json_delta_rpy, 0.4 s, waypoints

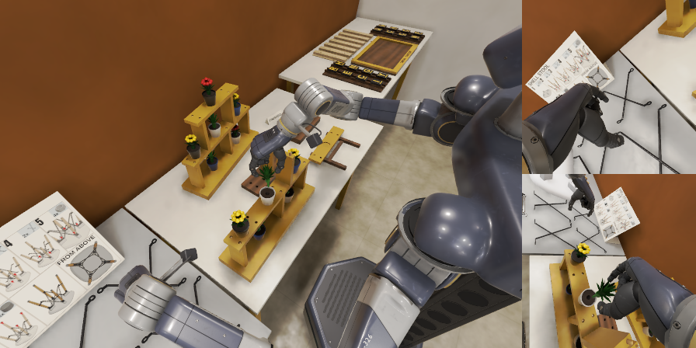R 464 115 307, 0 0 -100, 71 71 0, 30, tips 15 15 124, 15 76 125, 6 44 66, -10 42 59, -22 40 54. L 542 501 191, 0 0 -100, -100 8 0, 52, tips 15 -1 124, 15 -92 125, 6 -44 74, -10 -40 66, -22 -39 60. Base. Camera 202 530 846, 37 -55 -74, -84 -54 -2

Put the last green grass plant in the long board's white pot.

{"right": {"position": {"x": 0.1, "y": -1.4, "z": -17.3}, "rotation": {"roll": 0.1, "pitch": 0.0, "yaw": -0.1}, "grip": 0.16, "thumb": {"thumb_x": 0.2, "thumb_y": 6.0, "thumb_z": -0.7}, "index": {"index_x": 0.6, "index_y": -5.8, "index_z": -0.6}, "middle": {"middle_x": 0.0, "middle_y": 0.1, "middle_z": 0.0}, "ring": {"ring_x": -0.1, "ring_y": 0.1, "ring_z": -0.3}, "little": {"little_x": 0.7, "little_y": -0.1, "little_z": 0.9}}, "left": {"position": {"x": 0.2, "y": 0.2, "z": 0.3}, "rotation": {"roll": 0.1, "pitch": 0.2, "yaw": -0.5}, "thumb": {"thumb_x": 0.4, "thumb_y": -0.3, "thumb_z": -0.1}, "index": {"index_x": 0.0, "index_y": -0.2, "index_z": 0.0}, "middle": {"middle_x": 0.0, "middle_y": -0.1, "middle_z": -0.2}, "ring": {"ring_x": 0.0, "ring_y": 0.0, "ring_z": -0.1}, "little": {"little_x": 0.2, "little_y": 0.0, "little_z": 0.0}}, "base": {"forward": -0.2, "left": 0.6, "turn_left": 0.0}}
